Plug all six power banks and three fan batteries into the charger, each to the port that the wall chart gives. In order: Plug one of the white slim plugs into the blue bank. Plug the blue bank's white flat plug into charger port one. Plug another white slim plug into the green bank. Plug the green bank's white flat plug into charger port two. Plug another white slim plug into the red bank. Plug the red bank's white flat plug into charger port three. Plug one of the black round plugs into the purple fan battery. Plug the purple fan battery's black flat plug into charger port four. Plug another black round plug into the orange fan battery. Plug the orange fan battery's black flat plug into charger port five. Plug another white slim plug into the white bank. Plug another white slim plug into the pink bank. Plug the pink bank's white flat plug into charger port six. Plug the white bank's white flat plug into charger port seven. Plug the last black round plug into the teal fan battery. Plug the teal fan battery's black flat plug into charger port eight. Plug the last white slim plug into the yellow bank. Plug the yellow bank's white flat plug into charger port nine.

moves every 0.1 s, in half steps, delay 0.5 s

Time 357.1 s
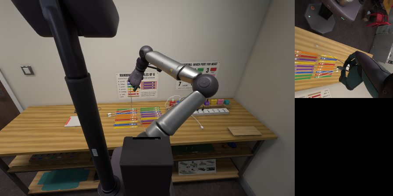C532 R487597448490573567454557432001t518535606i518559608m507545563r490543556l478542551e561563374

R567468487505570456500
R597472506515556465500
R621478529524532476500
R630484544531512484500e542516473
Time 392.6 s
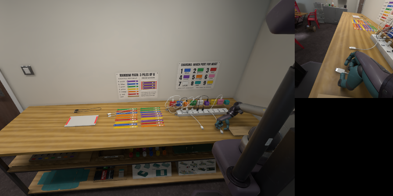C532 R654704453491586451402500518015t517526607i517569608m506543574r490541566l479539559e715630399

hold
R498502498502500500500t500505500i501495500
hold
hold
Ri500496500
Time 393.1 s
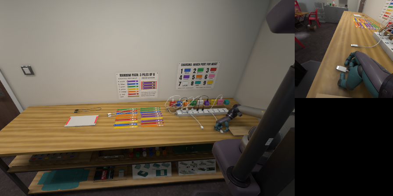C532 R654708453491586450402500517015t518525606i517568607m506543574r490541566l479539559e714633400

Ri500496501
R500502498t499502501i500496501
Rt499503500i500496500
Ri500495500
Rt500503498i501496498m500500499
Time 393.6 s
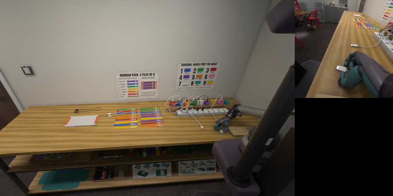C532 R653708453491587451402500517009t518530606i518564607m506543574r490541566l479539559e714633400

Rt501510495i502490494m500500497r500500498l500500498
Rt501517491i503485490r500500497l501500497
Rt501518491i503483490m501500497
R500500496t501519490i503482489m501500497r500500497l501501497
R500494496m500500497r500500497
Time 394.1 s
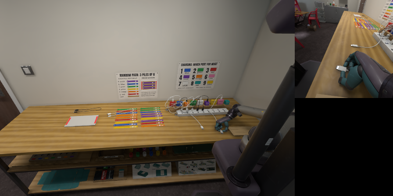C532 R653708453491587451402500517005t518531606i518560608m506543574r490541566l479539559e714633400

R500484498502500500500m500500497l500500498
R499464506512498497500m500500497r500500497l500500498
R496444518528496496500t501514492i502485491m500500497l500500498
R493424537548492492500t501510495i502489494m500500497r500501497l500501498
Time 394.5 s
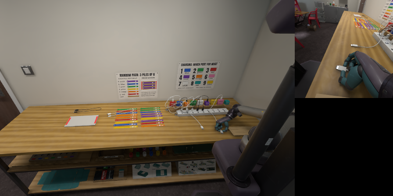C532 R653708453491587451402500517004t518533606i519560608m506543571r490540563l479539557e714633400

R490410553563490491500t501508496i500491495m500500497l500501498
R490404567573488490500m500501498r500501498
R488408577580486491500t501509496i500490495r500501499l500501499
R489416585580486493500t501511494i501488493m500502499e513480467
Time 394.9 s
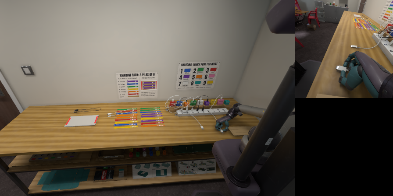C532 R654706453492588454401500517004t518533606i519560608m507543567r490540559l479540554e715632399

R490426591580484495500t501513493i502486492r499501499e510502475
R490440597580484495500t501515492i502485491r499501499e508522481
R489456605582484497500t501517491i502483490
R488478615582486499500t502518490i500482488
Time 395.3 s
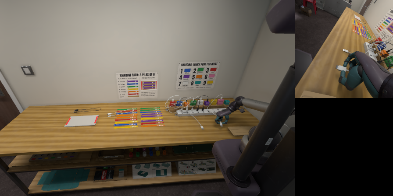C532 R653693463498599485401500511004t518533606i519560608m506544563r490541557l478541551e717622395

R488500623582486501500i501482488
R489518631581486503500t503519489
R489530633579486503500
R490534619571488504500
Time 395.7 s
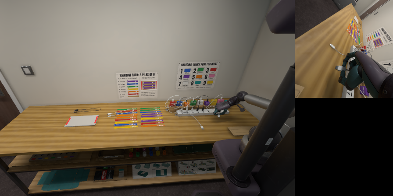C532 R651681480501596528400500503005t519533606i522559608m506545563r490542556l478542551e719620391

R492532597556492503500
R495524563538496503500
hold
Rt501517490i504483489r500501500
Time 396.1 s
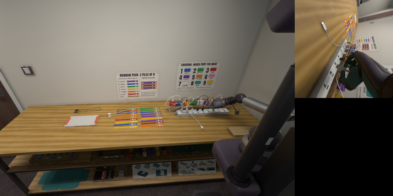C532 R649680501496574567400500494005t519532607i518560608m506545563r490543556l478542551e718633392

Rt501513493i503487492m500500499r500501499l500500499
Rt500508495i502491495
hold
Rt500508496
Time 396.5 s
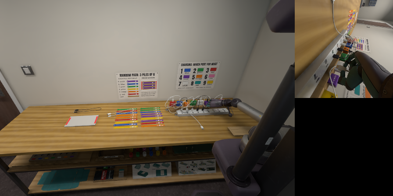C532 R648684517491552585401500489005t519532607i518560608m506545563r490543556l478542551e711653396

Rm500500501
hold
hold
hold
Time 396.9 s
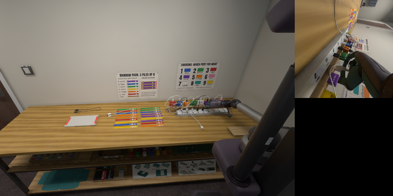C532 R648684518491550586401500489005t519532606i520560608m506545562r490543555l478542550e710656396

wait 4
R500510498e502498504
R500524498e504494504
R502534500500502498500
R502536500e502498500
R502530500e500496504
R500520498e500496504
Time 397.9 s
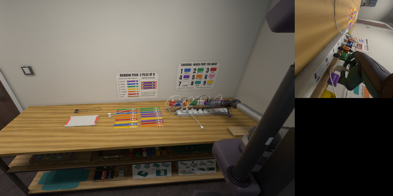C532 R648684518491550586401500489005t519532607i519560608m506545563r490543555l478542550e710656396

R500512498e502492502
R500508498
R500506498
R500506498
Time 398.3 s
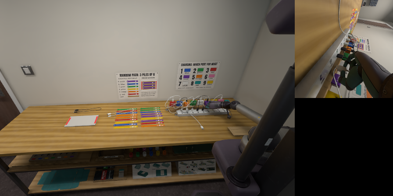C532 R648689518492550586401500490005t519532607i519560608m506545563r490543555l478542550e710656396

R498506498
R498506498
R498506498
R500506498
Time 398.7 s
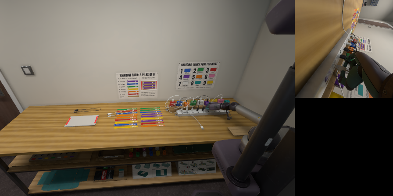C532 R648692518492550586400501490005t519532607i519560608m506545563r490543555l478542550e710655396

Rt501509495i502490494r500500501l501500501
Rt501511494i502488493
Rt501513494i502486492
Rt501515492i502485490
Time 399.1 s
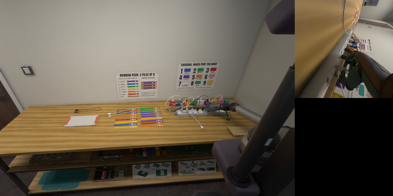C532 R648693518492550586400501490005t519532607i519560608m506545563r490543555l478542550e710655396

Rt502517491i504483489
Rt502518490i504481488
hold
hold
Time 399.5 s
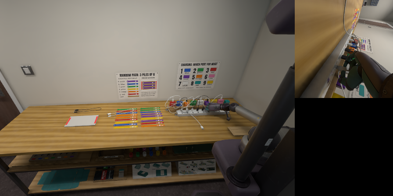C532 R648693518492550586400501490005t518533606i519560608m506545563r490543556l478542551e710656396

hold
hold
hold
hold
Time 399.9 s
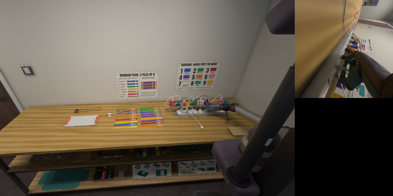C532 R648694518492550586400501490005t518533606i518560608m506545563r490543556l478542551e710656396

hold
Re502490504
Re507476507
Re511458511
Re513450511
R500502498500500502500e509460511
